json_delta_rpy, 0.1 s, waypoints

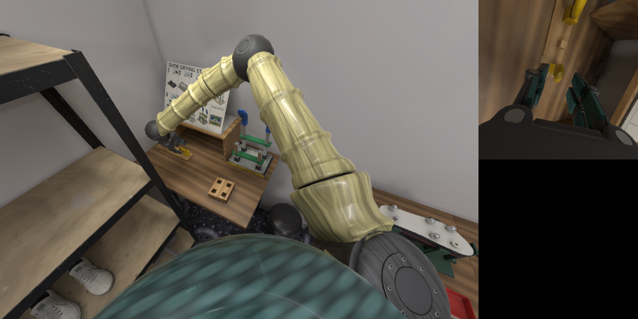R 863 5 129, 43 -24 -87, 55 -69 46, 44. Base. Head -25 48. Camera 122 -33 753, 61 -28 -74, -41 -91 0

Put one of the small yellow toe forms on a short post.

{"arm": {"position": {"x": 10.4, "y": -5.9, "z": -21.1}}, "head": {"pan": 0.8, "tilt": -0.2}}
